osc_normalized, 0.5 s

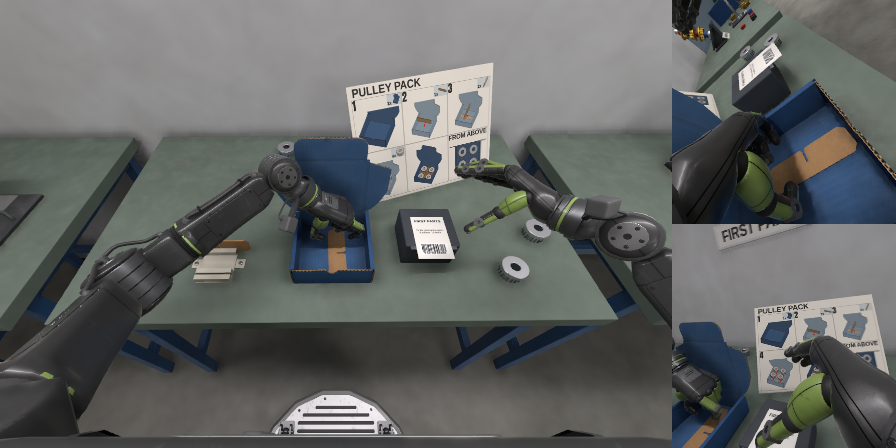R 462 -246 199, 23 77 -60, 94 0 35, 96, tips 15 -12 123, 21 106 124, 4 106 125, -13 107 122, -28 104 102. L 481 -3 39, 0 0 -100, -3 100 0, 33, tips 16 -14 109, 15 -80 111, 6 -44 74, -10 -40 66, -21 -39 60. Base. Head 0 52. Camera 98 -2 581, 62 0 -78, 0 -100 0

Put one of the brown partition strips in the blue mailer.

[0.000, 0.000, 0.000, 0.000, 0.000, 0.000, -1.00, 0.000, 0.000, 0.000, 0.000, 0.000, 0.000, 0.000, 0.000, 0.000, 0.000, 0.000, 0.000, 0.000, 0.000, 0.000, 0.001, -0.003, -0.197, 0.000, 0.000, 0.000, 0.30, 0.000, 0.000, 0.000, 0.000, 0.000, 0.000, 0.000, 0.000, 0.000, 0.000, 0.000, 0.000, 0.000, 0.000, 0.000, 0.000, 0.000, 0.000, 0.000, 0.000]
